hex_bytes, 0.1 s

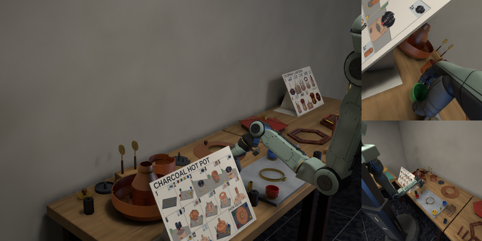R 202 798 1503, -1 100 0, -99 -1 15, 47, tips 20 21 149, 30 88 150, 8 87 150, -14 48 74. Base. Camera 872, 1 34 94, 100 -2 0

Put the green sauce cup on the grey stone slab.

6E27B27DC7FE7FA8BFB7E800800800800800800800800800800800800800800800
